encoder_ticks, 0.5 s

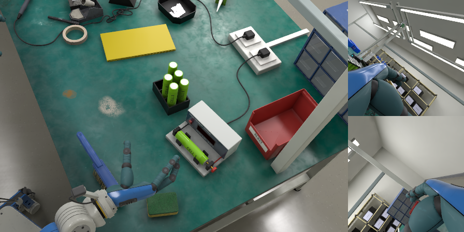R joints -39 16 24 136 -1 -12 126, 396 -448 374, 95 29 11, 29 -96 -4, 96, tips 15 -12 123, 21 106 124, 4 106 125. L joints -20 23 -15 118 27 14 72, 478 159 306, 61 -78 15, -74 -62 -26, 96, tips 15 12 123, 21 -106 124, 4 -106 125. Torso joints 719. Base. Camera 94 -630 1104, 48 22 -85, 54 -84 9
1608,2230,2321,3600,2039,1909,3482,96,15,-12,123,21,106,124,4,106,125,1818,2310,1875,3393,2353,2211,2871,96,15,12,123,21,-106,124,4,-106,125,719,0,0,2048

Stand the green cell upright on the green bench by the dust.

1609,2227,2319,3605,2037,1905,3480,96,15,-12,123,21,106,124,4,106,125,1818,2314,1876,3390,2355,2215,2874,96,15,12,123,21,-106,124,4,-106,125,719,1,-20,2094
